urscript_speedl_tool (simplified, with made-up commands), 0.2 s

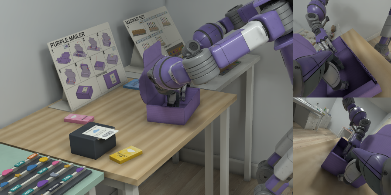R 122 742 1926, -9 98 -20, -38 -22 -90, 19, tips 15 34 122, 20 68 126, 4 69 125, -13 69 122. L 67 752 1788, -1 100 0, -35 -1 -94, 40, tips 15 -19 124, 21 -73 125, 4 -75 125, -12 -76 121. Base. Camera 1548, -2 36 93, 100 5 0

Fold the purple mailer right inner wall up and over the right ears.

right: speedl(in_tool([0.000, 0.000, 0.000, 0.00, 0.00, 0.00]), a=5)
right: rq_move(243)
right: set_thumb([0.004, 0.011, -0.005])
right: set_index([0.002, -0.006, -0.001])
right: set_middle([-0.001, -0.007, -0.004])
right: set_ring([0.000, 0.000, 0.000])
left: speedl(in_tool([0.000, 0.000, 0.000, 0.00, 0.00, 0.00]), a=5)
left: rq_move(145)
left: set_thumb([0.000, 0.000, 0.000])
left: set_index([0.000, 0.000, 0.000])
left: set_middle([0.000, 0.000, 0.000])
left: set_ring([0.000, 0.000, 0.000])
set_base([0.000, 0.000, 0.00])
